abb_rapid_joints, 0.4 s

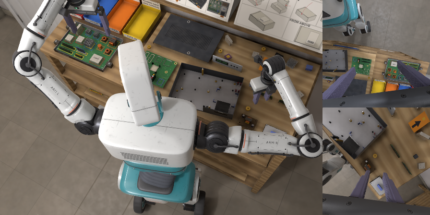R joints 145 92 -125 123 -80 108 6, 311 -410 186, 0 1 -100, 46 -89 -1, 40. L joints -14 146 43 77 143 -112 27, 376 288 473, 0 0 -100, 0 100 0, 128. Torso joints 377. Base. Camera -377 -226 1448, 42 17 -89, 17 -98 -10
T_ROB_R: MoveAbsJ [145.1,91.9,-124.8,123.0,-79.5,107.6,5.9], vmax, fine, tool0;
T_ROB_R: g_MoveTo 39.6;
T_ROB_L: MoveAbsJ [-14.1,146.2,43.3,76.7,142.9,-111.8,27.4], vmax, fine, tool0;
T_ROB_L: g_MoveTo 128.0;
Set_torso [377.1];
Set_base [0.0,0.0,0.0];

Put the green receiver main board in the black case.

T_ROB_R: MoveAbsJ [134.6,98.9,-118.9,117.2,-88.6,106.5,4.5], vmax, fine, tool0;
T_ROB_L: MoveAbsJ [-14.1,146.0,43.2,77.0,142.8,-111.6,27.5], vmax, fine, tool0;
Set_torso [378.5];
